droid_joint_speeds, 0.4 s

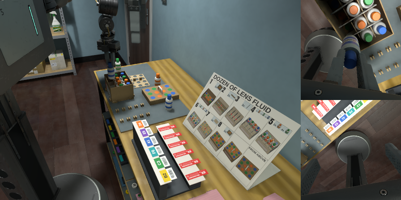R joints 151 -3 -146 91 -27 60 -173, 521 -82 562, 0 0 -100, 0 -100 0, 110. L joints 104 71 -124 144 -74 -14 53, 293 399 235, 0 0 -100, 96 -29 0, 21. Torso joints 884. Base. Camera 599 -632 730, -7 81 -58, 100 9 1

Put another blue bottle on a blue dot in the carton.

[0.00, 0.00, 0.00, 0.00, 0.00, 0.00, 0.00, 0.00, -0.17, -0.29, -0.09, -0.10, 0.20, -0.17, 0.09, 1.00, 0.001, 0.000, 0.000, 0.000]
